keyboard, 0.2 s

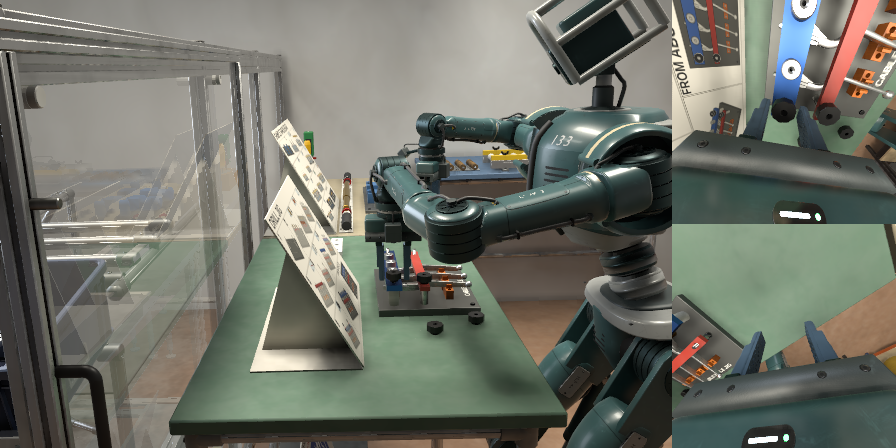R 236 358 1619, 0 100 1, 44 -1 90, 56. L 104 410 1226, 1 100 0, 100 -1 -8, 39. Base. Camera 493, -1 24 97, 100 4 0

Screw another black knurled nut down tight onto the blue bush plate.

L> x39
